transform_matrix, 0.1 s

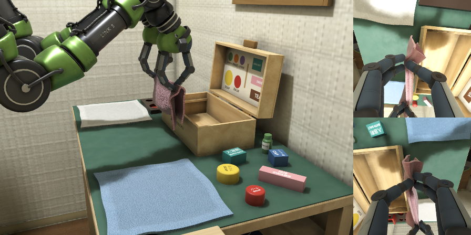R 575 -82 186, 1 0 -100, -100 -1 -1, 0, tips 0 -5 140, 12 9 144, -12 10 145. L 580 83 187, 0 0 -100, 100 0 0, 0, tips 0 -4 140, 12 -21 145, -12 -21 145. Base. Camera 299 -868 397, 32 89 -34, 94 -34 0
right matrix: 0.009 -1.000 0.005 0.575 -1.000 -0.009 0.001 -0.082 -0.001 -0.005 -1.000 0.186; gripper: 0.000; thumb: 0.000 -0.005 0.140; index: 0.012 0.009 0.144; middle: -0.012 0.010 0.145
left matrix: -0.004 1.000 0.002 0.580 1.000 0.004 0.001 0.083 0.001 0.002 -1.000 0.187; gripper: 0.000; thumb: 0.000 -0.004 0.140; index: 0.012 -0.021 0.145; middle: -0.012 -0.021 0.145
base: 0.000 0.000 0.000

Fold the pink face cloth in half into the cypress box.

right matrix: 0.009 -1.000 0.005 0.575 -1.000 -0.009 0.001 -0.082 0.000 -0.005 -1.000 0.186; thumb: 0.000 0.015 0.128; index: 0.012 -0.009 0.135; middle: -0.012 -0.010 0.134
left matrix: -0.004 1.000 0.002 0.580 1.000 0.003 0.001 0.084 0.001 0.002 -1.000 0.188; thumb: 0.000 -0.024 0.125; index: 0.012 0.000 0.136; middle: -0.012 0.000 0.137
